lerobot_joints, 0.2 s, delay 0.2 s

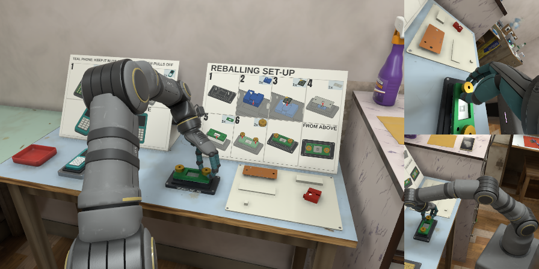R joints -42 40 -23 79 -14 86 131, 471 108 45, 0 1 -100, -29 -96 -1, 27, tips 13 18 104, 20 58 106, 5 58 105. Torso joints 429. Base. Camera -111 -244 504, 75 47 -46, 53 -85 -1
{"j1.pos": -41.7, "j2.pos": 40.4, "j3.pos": -22.8, "j4.pos": 79.5, "j5.pos": -13.5, "j6.pos": 86.3, "j7.pos": 131.3, "grip.pos": 34, "thumb_x.pos": 12.7, "thumb_y.pos": 18.4, "thumb_z.pos": 104.5, "index_x.pos": 19.9, "index_y.pos": 57.8, "index_z.pos": 105.6, "middle_x.pos": 4.9, "middle_y.pos": 58.3, "middle_z.pos": 105.3, "t1.pos": 428.6, "forward.pos": 0.0, "left.pos": 0.0, "turn_left.pos": 0.0}

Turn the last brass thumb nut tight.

{"j1.pos": -46.8, "j2.pos": 19.2, "j3.pos": -20.9, "j4.pos": 110.9, "j5.pos": -40.3, "j6.pos": 48.4, "j7.pos": 102.2, "grip.pos": 34, "thumb_x.pos": 12.7, "thumb_y.pos": 19.9, "thumb_z.pos": 104.5, "index_x.pos": 19.9, "index_y.pos": 59.1, "index_z.pos": 105.6, "middle_x.pos": 4.9, "middle_y.pos": 58.4, "middle_z.pos": 105.3, "t1.pos": 428.6, "forward.pos": 0.0, "left.pos": 0.0, "turn_left.pos": 0.0}
